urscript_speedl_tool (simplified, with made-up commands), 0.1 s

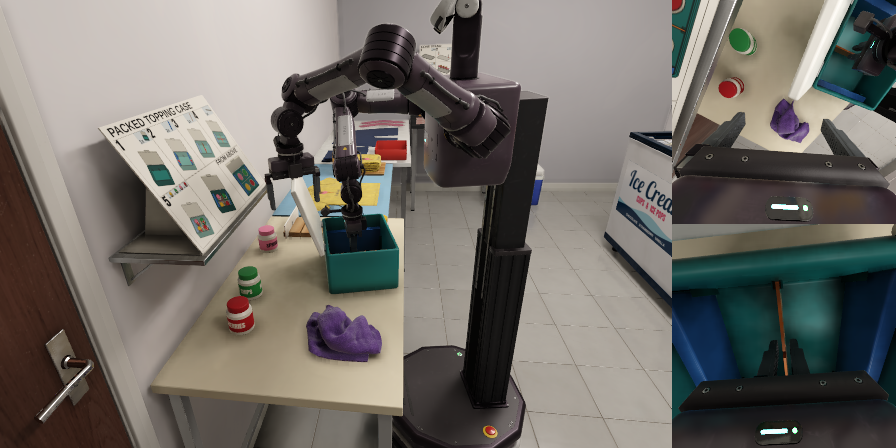R 24 658 1183, 0 100 0, -8 0 100, 16. L -129 395 990, 0 100 0, 94 0 35, 110. Base. Camera 736, -2 43 90, 100 5 0

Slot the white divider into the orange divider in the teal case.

right: speedl(in_tool([0.004, 0.002, -0.157, 0.00, 0.00, 0.00]), a=5)
right: rq_move(218)
left: speedl(in_tool([0.000, 0.000, 0.000, 0.00, 0.00, 0.00]), a=5)
left: rq_move(0)
set_base([0.000, 0.000, 0.00])
